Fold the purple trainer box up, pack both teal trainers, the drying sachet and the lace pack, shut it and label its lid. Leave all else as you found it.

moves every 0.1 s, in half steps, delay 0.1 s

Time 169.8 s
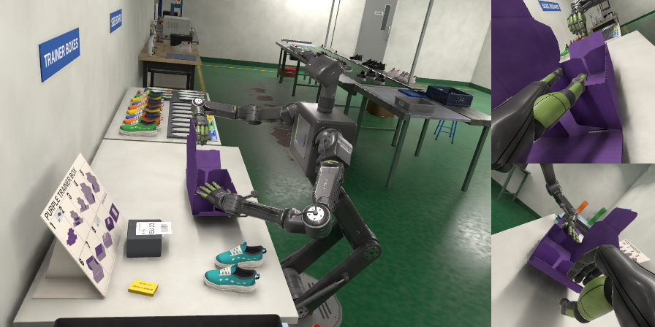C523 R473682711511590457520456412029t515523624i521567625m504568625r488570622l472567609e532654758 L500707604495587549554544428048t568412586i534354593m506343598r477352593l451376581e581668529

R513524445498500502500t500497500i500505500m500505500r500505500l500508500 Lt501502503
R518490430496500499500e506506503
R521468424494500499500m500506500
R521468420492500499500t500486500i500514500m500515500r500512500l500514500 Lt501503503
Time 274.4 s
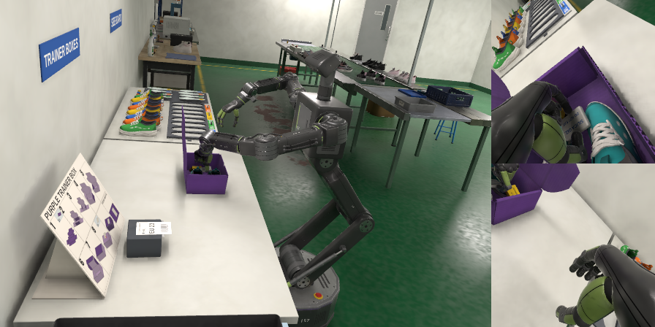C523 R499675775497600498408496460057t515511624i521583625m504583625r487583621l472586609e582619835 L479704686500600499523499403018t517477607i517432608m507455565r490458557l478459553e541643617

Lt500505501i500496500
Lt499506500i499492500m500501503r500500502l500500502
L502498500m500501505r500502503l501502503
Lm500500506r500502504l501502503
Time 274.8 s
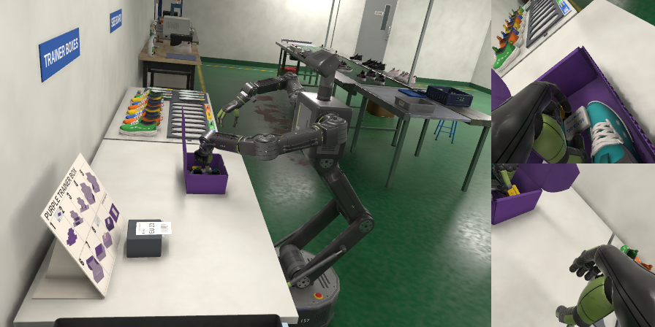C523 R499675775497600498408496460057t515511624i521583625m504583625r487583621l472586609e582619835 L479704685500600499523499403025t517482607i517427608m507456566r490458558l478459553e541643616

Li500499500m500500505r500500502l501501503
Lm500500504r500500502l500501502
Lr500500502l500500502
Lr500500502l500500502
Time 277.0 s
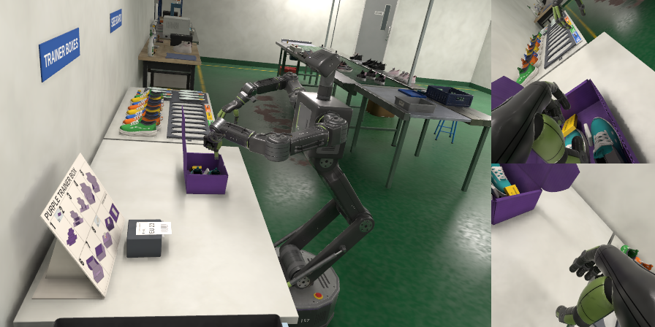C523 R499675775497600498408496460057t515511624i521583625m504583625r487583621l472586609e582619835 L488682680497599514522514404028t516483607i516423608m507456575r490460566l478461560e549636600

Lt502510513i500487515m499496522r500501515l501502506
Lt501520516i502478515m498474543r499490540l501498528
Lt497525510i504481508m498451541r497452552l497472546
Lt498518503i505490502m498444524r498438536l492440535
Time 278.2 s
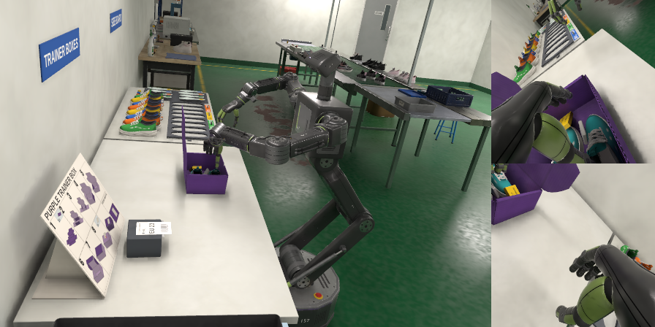C523 R499675775497600498408496460057t515511624i521583625m504583625r487583621l472586609e582619835 L489688680497599514522514404096t515513623i521394624m504394625r487393622l472398604e550639601

L503538503
L501530506
L500516510
L499506514e492498510
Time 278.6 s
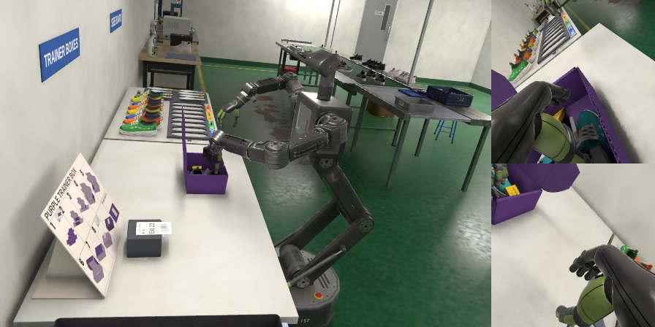C523 R499675775497600498408496460057t515511624i521583625m504583625r487583621l472586609e582619835 L488696682497599514522514404096t515513623i521394624m504394625r487393622l472398604e550644602

L499498514
L499496514
L499498514t500499501
L499500512
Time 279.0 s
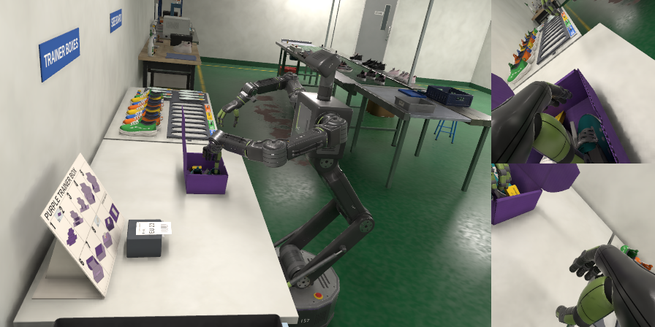C523 R499675775497600498408496460057t515511624i521583625m504583625r487583621l472586609e582619835 L488697685497599514522514404096t515514622i521394624m504394625r487393622l472398604e548643604

L501500506t500497501
L502498502
hold
hold
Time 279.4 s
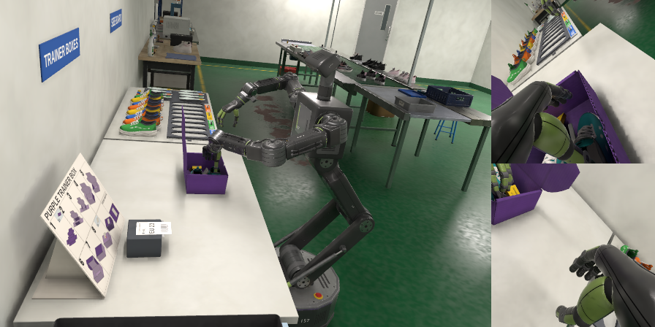C523 R499675775497600498408496460057t515511624i521583625m504583625r487583621l472586609e582619835 L487697686497599514522514404096t515512623i521394624m504394625r487393622l472398603e547644605

hold
Lt500501500
hold
hold
L505476487
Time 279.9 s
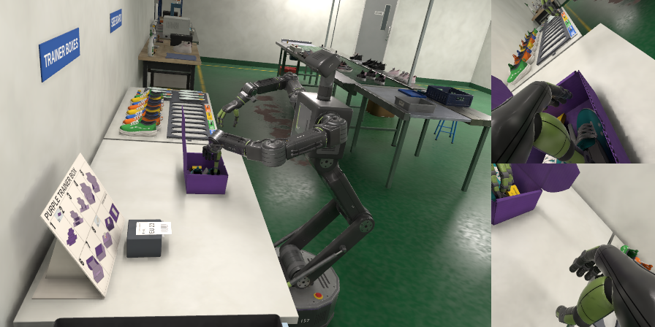C523 R499675775497600498408496460057t515511624i521583625m504583625r487583621l472586609e582619835 L487697686497599514522514404096t515512623i521394624m504394625r487393622l472398603e547644605

R500498492 L507450477
R488500459 L508428473
R473504423502502502500 L509424469500498500500e511458476
R465508405 L510440443500492500500e527464461
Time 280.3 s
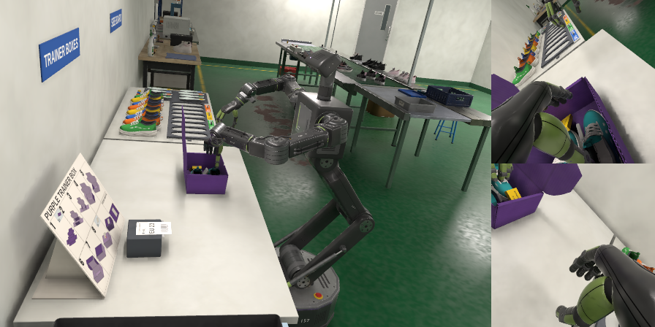C523 R498675772496600498408496460057t515511624i521583625m504583625r487583621l472586609e578622834 L489688683497599514522514404096t515512623i521394624m504394625r487393622l472398603e549640602

R463506402502504502500 L515462417500488500500e547476444
R465504403 L519476402500486500500e558490441
R469504404502502502500t500499500i500501500r500501500 L522484398500484500500e561492443
R467504405502502502500 L522488398500484500500e562494450
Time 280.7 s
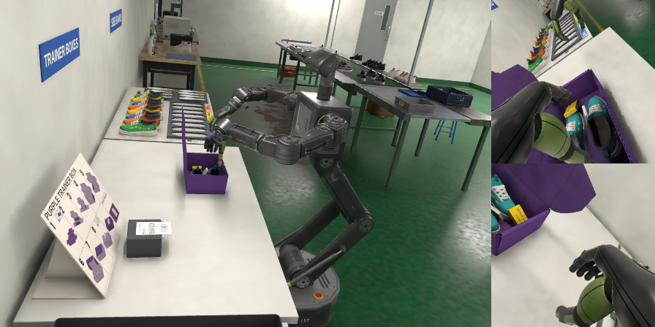C523 R489677749495600499407495463057t515511624i521583625m504583625r488583621l472586609e554638826 L491678664495599514532514406096t515512623i521394624m504394625r487393622l472398603e558634591

R467506405502502502500 L521490400500484500500e561494456
R465504405e420536416 L519488402500484500500
R467508405502502502500m500501500l500501500e428528413 L521492400500484498500
R467504407 L519488400500484500500
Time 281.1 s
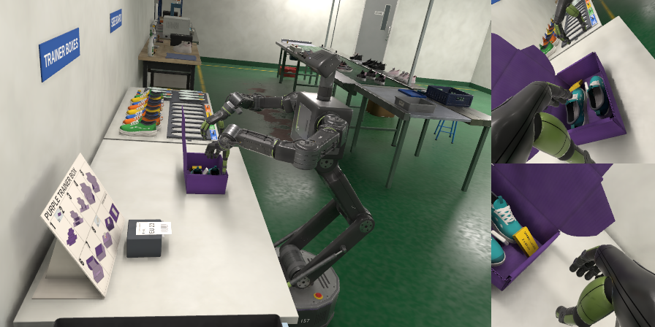C523 R481679728495600500407495464058t515510624i521584625m504583625r487584621l472586609e535649809 L495676642493599513543515411096t515512623i521394624m504394625r487393622l472398603e572632580

R467508405500504502500 L520492404498484500500
R467506407 L512492443
R467504407501502504500t500499500i500501500 L506496481
R464506409501502504500
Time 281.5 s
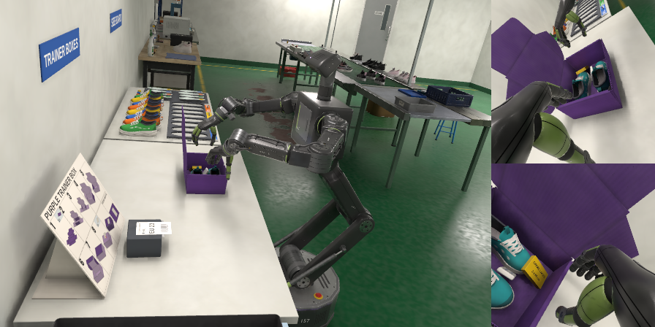C523 R473680707494600501406494466059t515510624i521584625m504584625r487584621l472587609e522653790 L498675625492599512550515415096t515512623i521394624m504394625r487393622l472398603e583632575

R467506415
R482502449500502502500
R495498483
hold
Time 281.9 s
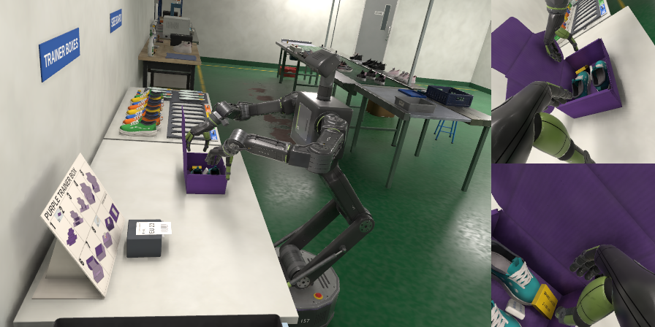C523 R467682692493600502406494467060t515510624i521584625m504584625r487584621l472587609e516654772 L498675625493599512550514415096t515512623i521394624m504394625r487393622l472398603e583632575

L501496504
hold
hold
R501498504 L502498502
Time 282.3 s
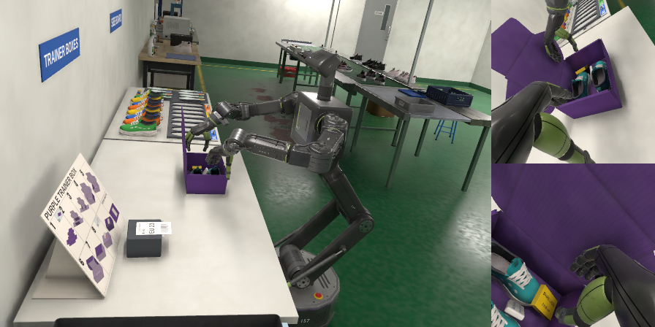C523 R467682692492600501406493467060t515509624i521584625m504584625r487584621l472587609e516654772 L498675626492599512550514415096t515512623i521394624m504394625r487393622l472398603e583632575

L501498504
hold
hold
hold
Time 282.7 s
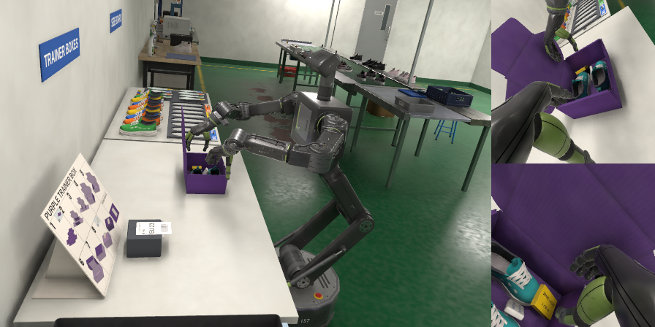C523 R467682692492600501406493467060t515509624i521584625m504584625r487584621l472587609e516654772 L498675626492599512550514415096t515512623i521394624m504394625r487393622l472398603e583632575

R503526503i500499500e505510507
R503554505500500502500t500502500l500499500e510522510
R503566505t500501500m500499500e513530507
R503562503500500502500e513530505
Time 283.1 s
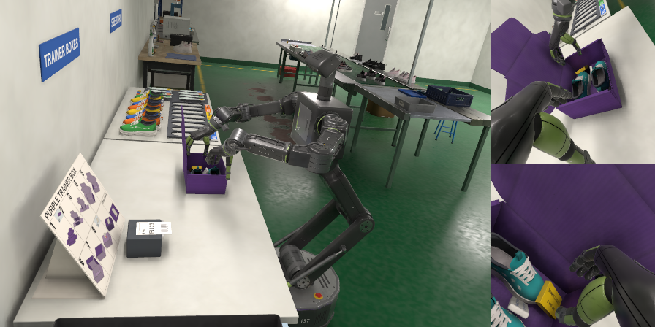C523 R467688693492600501406493467059t515510624i521584625m504584625r487584621l472586610e517656773 L498675626492599512550514415096t515512623i521394624m504394625r487393622l472398603e583632575

R505556503e513526505
R503548503
R502542502m500501500
R502538502
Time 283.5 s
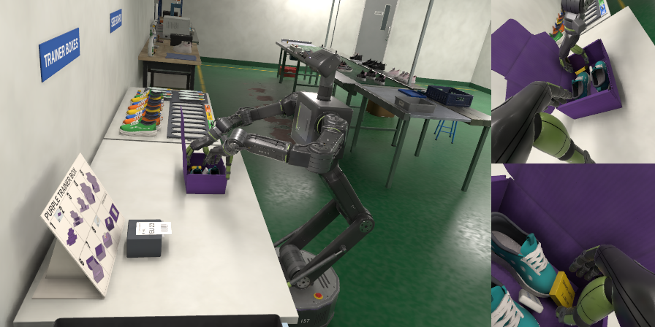C523 R468701693491600501406492468058t515510624i521584625m504583625r487584621l472586609e520662774 L498675626492599512550514415096t515512623i521394624m504394625r487393622l472398603e583632575

R500520502
R502506502
hold
R502498502t500506500i500494500m500494500r500494500l500495500
Rt500512500i500488500m500488500r500488500l500489500
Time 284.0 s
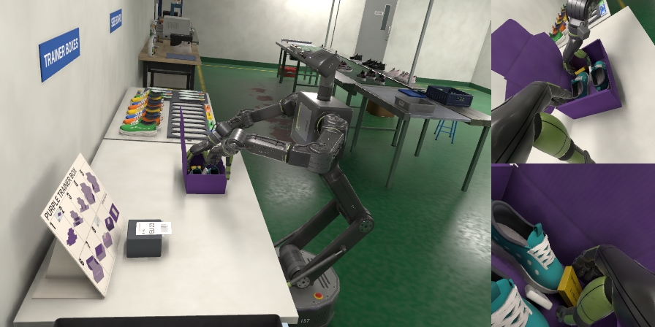C523 R468705693491600501406492467058t515510624i521584625m504584625r487584621l472586609e521664774 L498675626492599512550514415096t515512623i521394624m504394625r487393622l472398603e583632575

Rt500512500i500488500m500488500r500488500l500490500
Rt500510500r500490500l500490500
Rt500502499i500500499m500501499r500498500l500498500
Rt501507498i500498499m500501499l500501500
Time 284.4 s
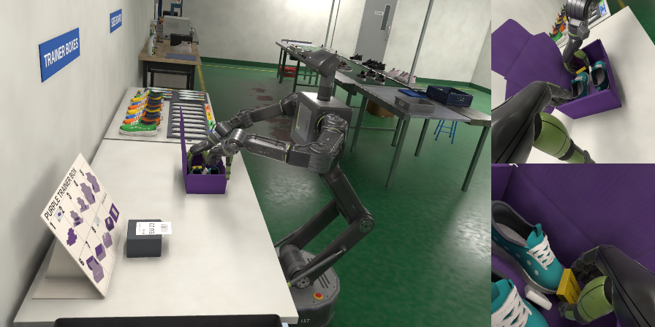C523 R468705693491600501406492467041t515518625i521574626m504574626r487571621l472573610e521664774 L498675626492599512550514415096t515512623i521394624m504394625r487393622l472398603e583632575

Rt501509498i500496499m500499499l500503500
R502498502498500502500t500510498i500493499m500495499r500499500l500500499
Rt500508499r500497500l500497500
R502498502500500500500t500508499
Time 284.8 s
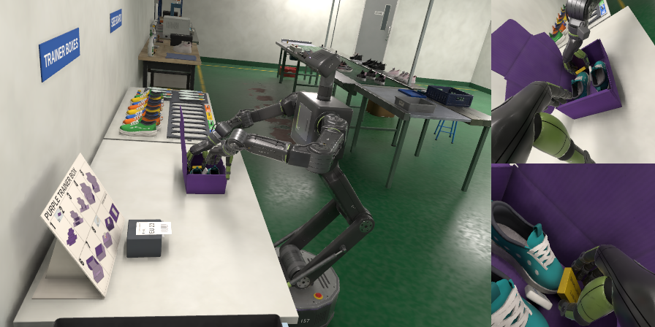C523 R468705693491600501406491467040t515520624i521575625m504575625r487571621l473574609e521665774 L498675626492599512550514415096t515512623i521394624m504394625r487393622l472398603e583632575

Rt501509499
hold
hold
R502492498496500499500
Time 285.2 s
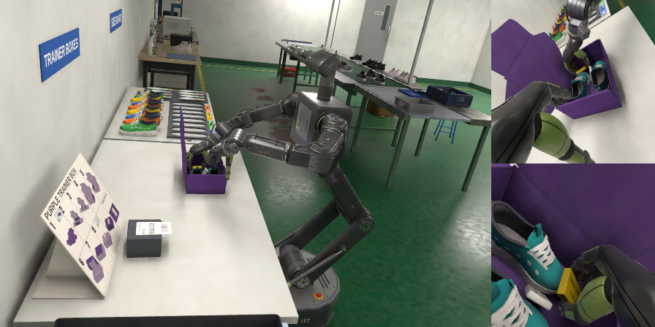C523 R468705693491600501406492467040t515519624i521574625m504574625r487568621l473571610e521665774 L498675626492599512550514415096t515512623i521394624m504394625r487393622l472398603e583632575

R503488495492500498500
R504490493486500497500
R504492493484500497500t500507499i499495499m500499500
R503494495488500499500t500502500i500498500m500501500
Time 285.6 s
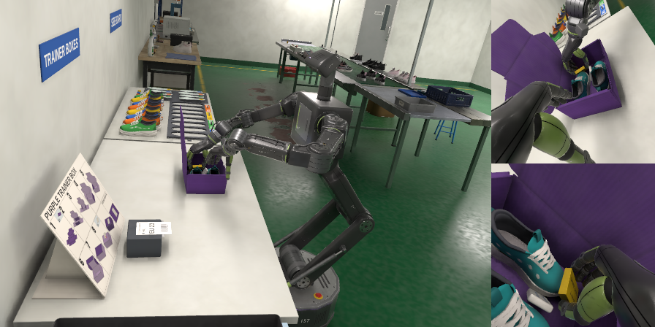C523 R468704691492600495406491468039t515519624i522575625m504573625r487568621l473571610e522665775 L498675626492599512550514415096t515512623i521394624m504394625r487393622l472398603e583632575

Rt500499500i500501500m500502500r500501500l500501500
Rt501497500i500503500m500504500r500504500l500504500
Rt501495500i500505500m500506500r500506500l500506500
Rt500494500i500506500m500507500r500512500l500511500
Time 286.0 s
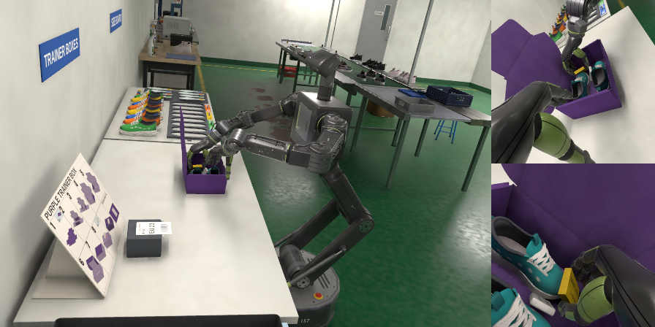C523 R468703690492599490406490468043t515518624i522577625m504575625r487570621l473573610e522666775 L498675626492599512550514415096t515512623i521394624m504394625r487393622l472398603e583632575

Ri500503500m500504500
Rt500498500
hold
hold
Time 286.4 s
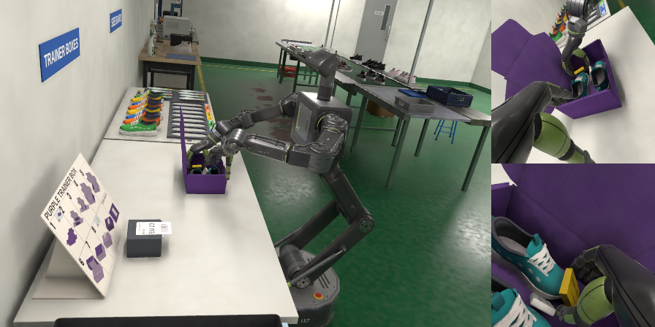C523 R468704690492599490406490468054t515512624i522581625m503581625r487581621l473583610e522666775 L498675626492599512550514415096t515512623i521394624m504394625r487393622l472398603e583632575

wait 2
R502472498500502500500 L496492501507486495500t500499500i500501500m500501500r500501500l500498499
R505444495502504500500 L492486500514474493500i500502501m500502500r500502500l500499500
R514420493506512501500e476464477 L492484498516470491500
R520408492510518502500t500497500i499503500m501504501r500504500l500504500e472456468 L492486498516470491500t500498501i500502501m500502500r500502500l500501501
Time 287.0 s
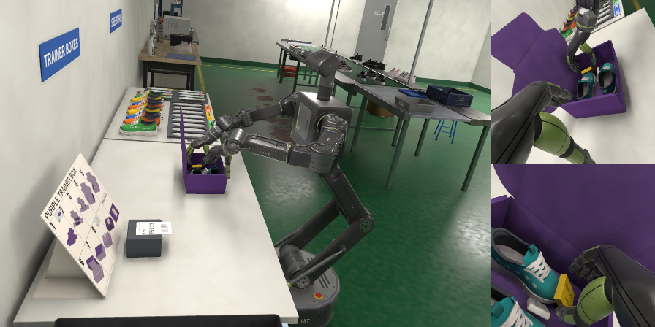C523 R468698690492599491405490470054t515512624i522581625m503581625r487582621l473584610e521664774 L497673626494598517559517421096t515512623i521395624m504395625r487394622l472397603e584632575

R516396493509516504500e473454464 L492484498516470491500
R509392496505510505500t500495500i500505500m500505500r500505500l500504499e476452468 L492484498516470491500t500497501m501500500r500502500
R502392498501504506500t500493500i500507500m500507500r500506500l500505498e478446477 L492486498516470491500t500499500i500501500m500501500
R496390499501500506500t500495500i500505500m500505500r500504500l500504499 L492486500516470491500t500499500i500501500r500502500l499500500
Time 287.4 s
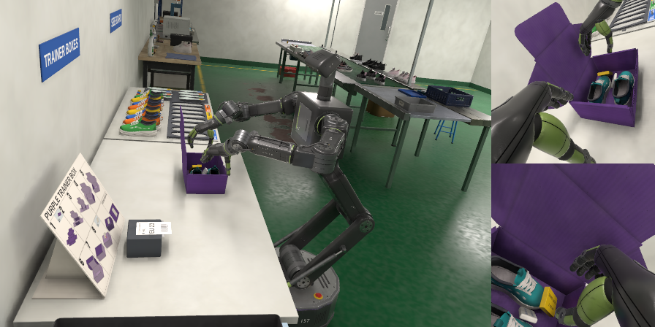C523 R471674688488599497403488480063t515508624i521586625m504586625r487587621l473588609e515654768 L495670625496596529578521441096t515508624i521397625m504397625r488397622l472399604e586631574

R494388499499500506500t500491500i500509500m500509500r500509500l499508497 L492484500516470493500t500495501i500502500m500503500
R495390497499500506500t500495500i500505500m500505500r500505500l500504499 L492484498514470493500t499499500m501500500r500502500l500501500
R495390497499498506500t500489500i500508501m500510500r500510500l500508496 L494486499516470491500t500495501i500503501m500501500
R490392498499498506500t500494500i500505500m500506500r500506500l500505497 L494486501516470491500t500501500i500501500r500502500
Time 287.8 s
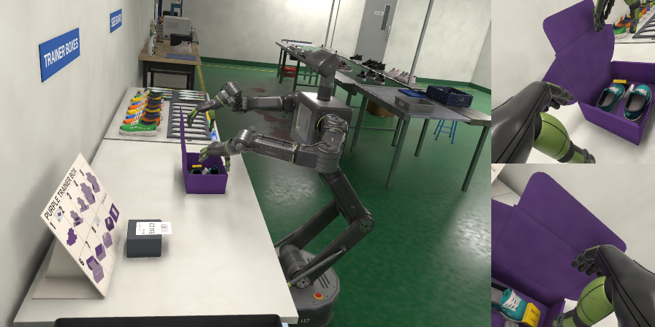C523 R470653687484599497403484480080t515499624i521594626m504594626r487595622l473595607e512642764 L493668625494592538589522460091t515505625i521399625m504399625r488399622l472401605e589630573

R474400488499500506500t500491498i500509498m500510499r500508500l499507496e494436472 L492486500516470491500t500496501i500503501m500502500
R454414476499500504500r500507500e495436456 L492484500516470491500t500500499i500501499m500503500r500502500l499498499
R433442461m500504500l500502499e500448443 L490486498516470491500t500498500i500501500m500501500e503494497
R422476453t500498500e505464438 L490488498516470491500t500501499i500501499m500503500r500502500l499498499e502492498
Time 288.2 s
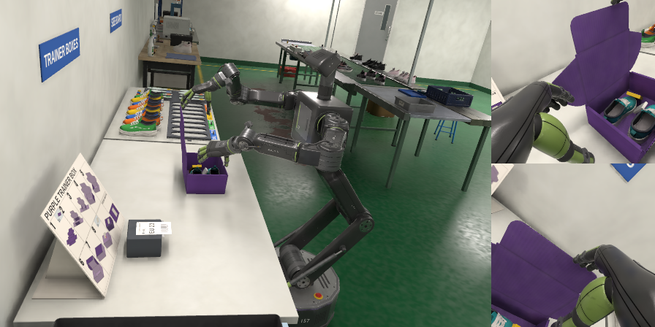C523 R462630683481598496404480479096t515489623i521605625m504606625r487606622l472603602e510628757 L490664625490587549597519487086t515503625i521403626m504401625r488401622l473404607e591628572

R433516459500500498500 L488486498518470492500t500497500i500501500e502488500
R456548474502500492500 L486482499518470492500t500499500i500502500m500503500r500502500l500499500
R486574491503500486500 L485484501519472490500t500496500i500502500
R508584502503500484500 L482486500520474492500t500501500i501500500m500501500r500502500
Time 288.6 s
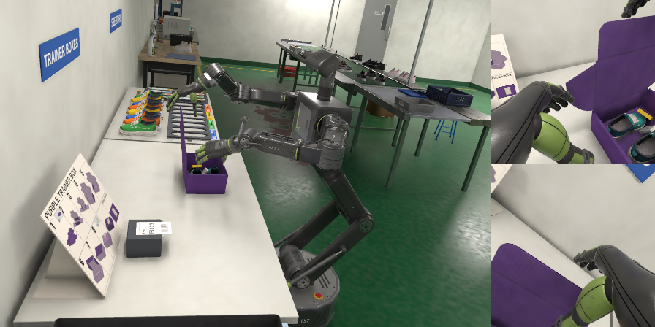C523 R450634675485599497404485478096t515487623i521606624m504606625r487607622l472603603e511624745 L487662624484581557599513509083t515501625i521404625m504403625r488403622l473405607e591626572

R517584508 L474488497522474492500t500496500i500502500m500501500
R519572508 L465488493524478493500t500501500i500501500
R521546507495500513500 L446490486528488496500t500496500i500503500m500501500l500501500
R525528507494500527500 L426496482528500502500t500502500i500499500m500501500
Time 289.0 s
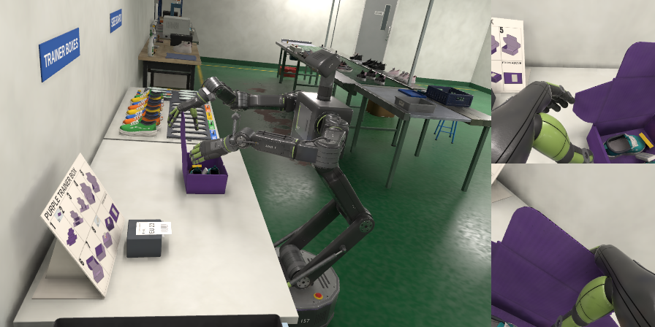C523 R452651675491600498403491478096t515488623i521606624m504606625r487607622l472603603e511634747 L481659623478572566596504528079t515499625i521406625m504404625r488405622l472404606e588626573

R523534507493500533500 L412500479527510506500i500499500
R519540506493500533500 L413502477527514508500
R513546505493500531500e508544539 L446502486517510506500
R509550504493502533500 L480502496
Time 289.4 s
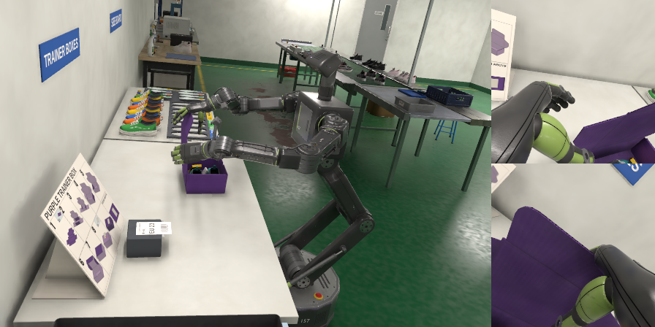C523 R457651676466594492409465479096t515488623i521606624m504606625r487607622l472603603e511642756 L464658619481555581597500523080t515501625i521406625m504405625r488405622l472405606e573635580

R507538504493502535500
R507530504493500535500
R503530503490500537500
R500532502490500537500
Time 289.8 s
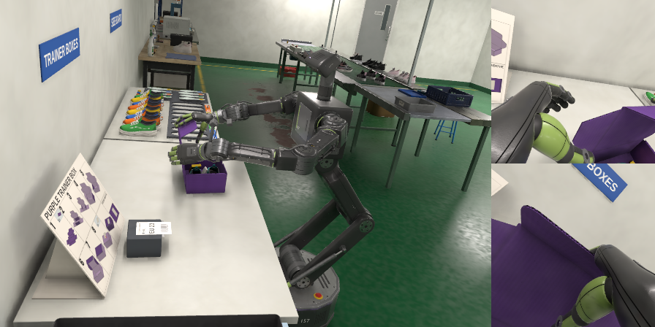C523 R457659676443582488421442482096t515488623i521606624m504606625r487607622l472603603e514651762 L462659619482553583598500522081t515501625i521406625m504405625r488405622l472405606e571637581

R494534501492500537500e515538507
R492532500493500533500l500499500 L500498502
R494524501495500522500i500497501l501499501
Ri500495502
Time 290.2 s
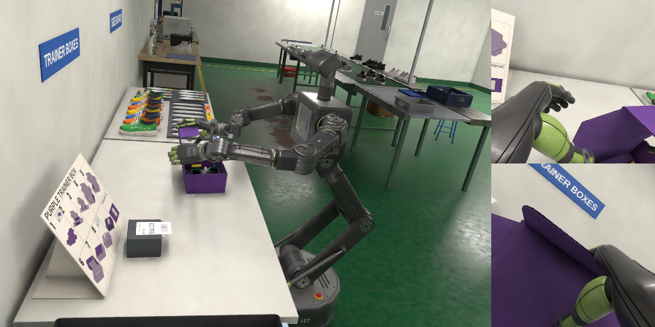C523 R455664676422561483441420487096t515487623i521610622m504607625r487608621l472602603e517659765 L462659619481553582598500522081t515501625i521406625m504405625r488405622l472405606e571637581

Ri500493503l501498501
Ri500492503r500498500l500499500
R500506502501502496500i500491503
R503494503504502482500i500491503r501498500
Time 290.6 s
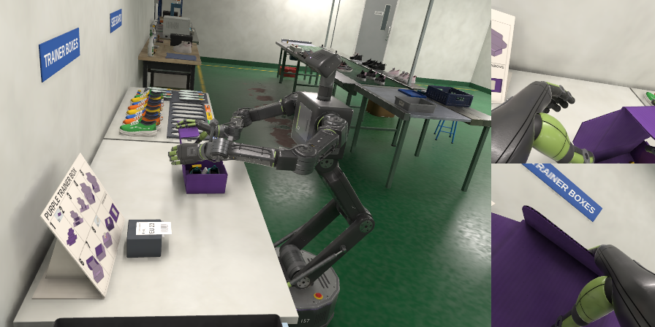C523 R455664676421559482442419487096t515487623i521610622m504607625r487608621l473601603e518660765 L462658619481553582598500522081t515501625i521406625m504405625r488405622l472405606e571637581

R511478504506502471500i500491503
R523456507505500478500i500491503l500499500
R532436511502500490500r500501500l500499501e487464503
R537428520500500492500i500501500l500499501e488462510
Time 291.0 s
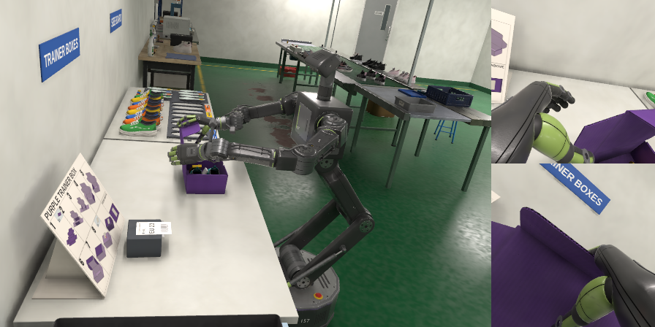C523 R458659676430570484432428485096t515487623i521602625m504606625r488606621l473601603e516656764 L461659619481553583598500522081t515501625i521406625m504405625r488405622l472405606e571637581

R532430531495502487500i500505499e491466514
R521452545488502479500i500505498l499503499e499480526
R509478555485502472500e504490540
R500494559484502468500l500503498
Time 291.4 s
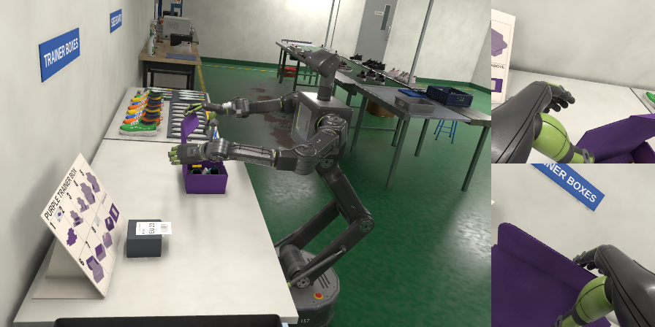C523 R465646684440577481423437489096t515487623i521602625m504606625r488607621l472602603e514650768 L462658618481553582598500522081t515501625i521406625m504405625r488405622l472405606e571637581

R498500559485502466500l500501499
R498502559485502466500
R498504559485504466500
R498504559484504468500
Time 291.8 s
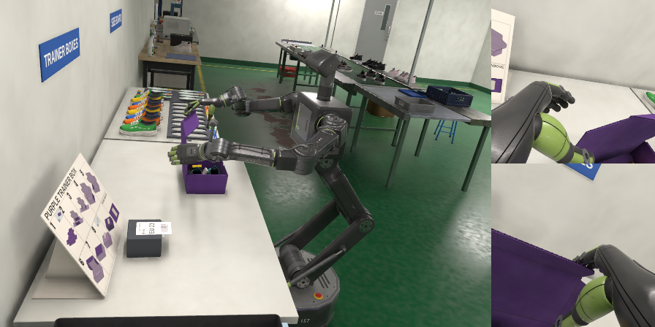C523 R465647696460587472409458497096t515488623i521601626m504606625r488607621l472604602e517650778 L461659619481553582598500522081t515501625i521406625m504405625r488405622l472405606e571637581

R497504561484502468500
R497506561485502466500
R497506561482502468500t500501500i500502499r500498500l500499501e519496545
R497510565480500469500t500506502i501500500m500499500
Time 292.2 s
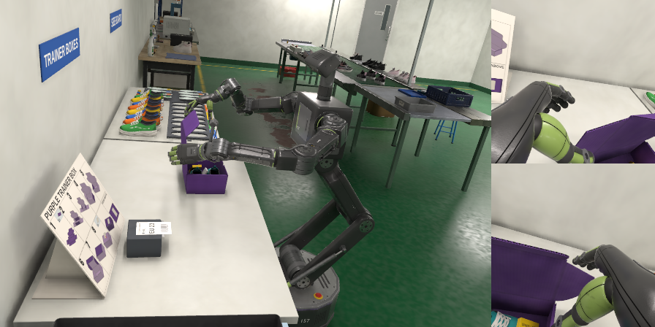C523 R465649706479590463402478502096t515487623i521601626m504606625r488607621l472604602e520650788 L462659619481553582598500522081t515501625i521406625m504405625r488405622l472405606e571637581

R493516570477498473500t500504501i500499500m500495500r500495500l500497502
R493526574474494480500t500505501i500500499r499494500
R489532573470490489500t500506500i500501499m500495500r499494500l500494503
R475532562466486495500t500505500m500495500r500494500l500498501
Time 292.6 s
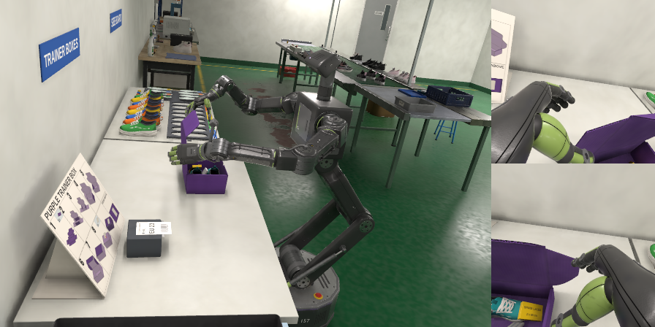C523 R464654722499583445400499500090t515494624i521596627m504602625r487600621l472601604e528652800 L461659619481553582598500522081t515501625i521406625m504405625r488405622l472405606e571637581

R458526542466486497500t500504500i500499498m500495500r500495500l500498501
R437518519466484497500m500495500
R419508497468482497500t500505501i500505499m500499500l501497502
R411502485472484498500t500501500i500503500m500498500l500499501
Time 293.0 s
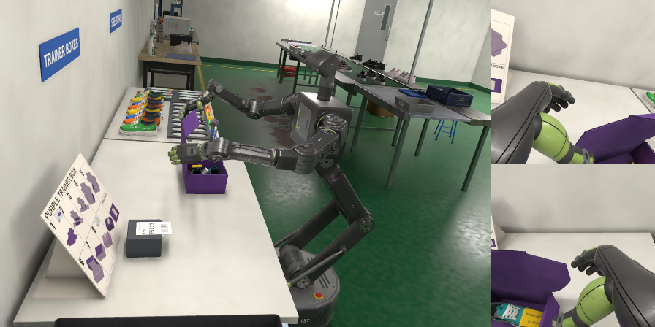C523 R455658729508569428400501490081t515499624i521594626m504596625r487595621l472598605e534658805 L462658619481554582598500522081t515501625i521406625m504405625r488405622l472405606e571637581

R416502482474484497500t500503500i500497500m500499500l500498501
R446500486482488498500t500506500i500492500m500498500
R481498494492496500500t500509501i500494499m500498500
Rt500496500i500502499m500501500
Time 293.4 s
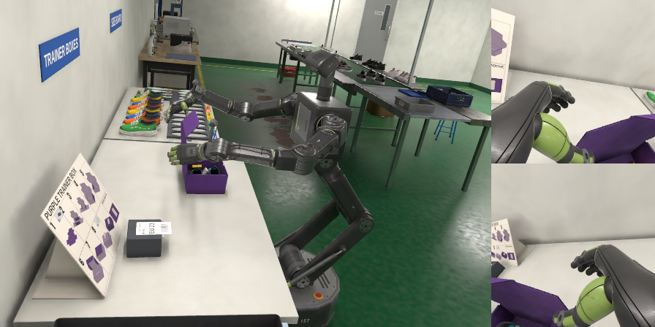C523 R438658726519553417402500478075t515503625i521593627m504594625r487595621l472596607e524658789 L461659619481553582598500522081t515501625i521406625m504405625r488405622l472405606e571637581

Rm500501500
R502498500t500493499
hold
hold
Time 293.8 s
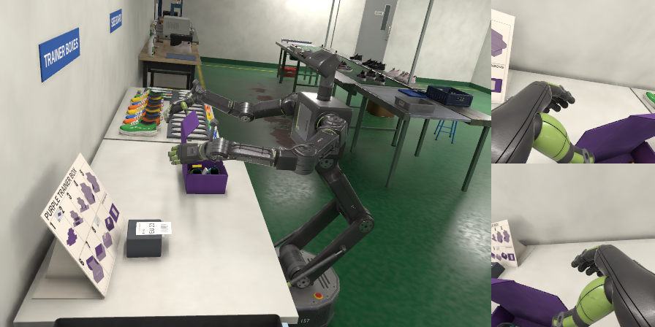C523 R438658726518553417402500478080t515500625i521594626m504594625r487595621l472596607e524658789 L462658619481553582598500522081t515501625i521406625m504405625r488405622l472405606e571637581

Le495516505
Le494528507
Le496534509
L502496500e491536512
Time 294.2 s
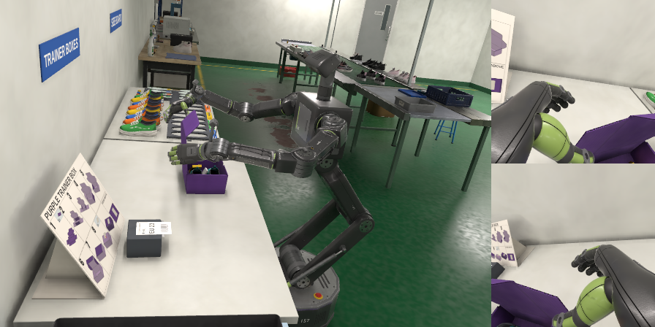C523 R438658726518553417402500478080t515499624i521594626m504594625r487595621l472596607e523658788 L461659619481553582598500522081t515501625i521406625m504405625r488405622l472405606e571640582

Le491536514
L502498500500500502500e490540516
L502496500e488538518
Le488536520
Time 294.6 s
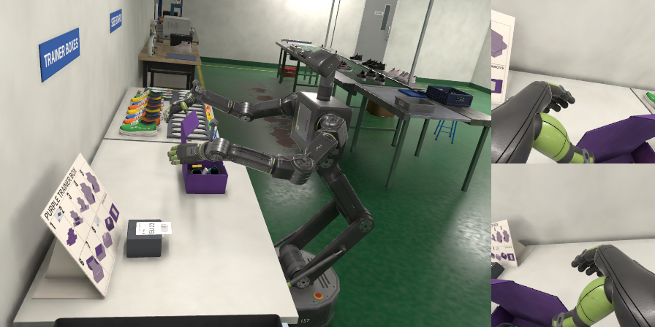C523 R438658726518553417402500479080t515499624i521594626m504594625r487595621l472596607e523658788 L461659619481553582598501522081t515501625i521406625m504405625r488405622l472405606e570648584

Le487536522
Le484536525
L502496500e484536529
Le481532531
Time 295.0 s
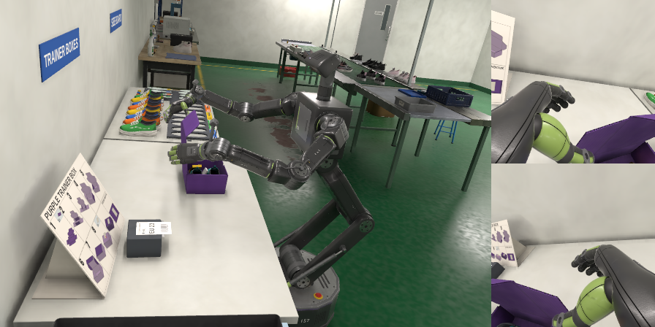C523 R438658726518553417402500478080t515499624i521594626m504594625r487595621l472596607e523658788 L461658619481553583598501522081t515501625i521406625m504405625r488405622l472405606e568656588

L502498500e481530531
Le485520523
hold
hold
